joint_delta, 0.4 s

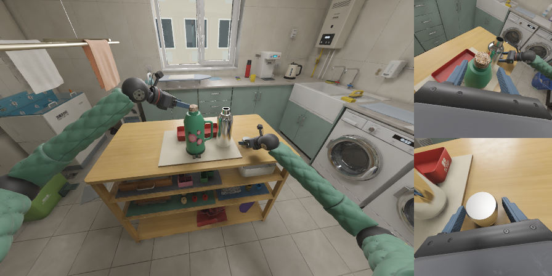R joints 19 47 -18 114 -145 58 22, 823 -365 34, 81 18 -56, 22 -98 0, 82. L joints 65 39 -49 116 72 -58 -171, 785 14 325, 46 -76 -46, -85 -52 0, 66. Torso joints 646. Base. Head -8 35. Camera 150 -14 571, 81 -11 -58, -14 -99 0

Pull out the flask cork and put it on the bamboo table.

R490531532587533537523528 L500500500499501501499500 B500500500
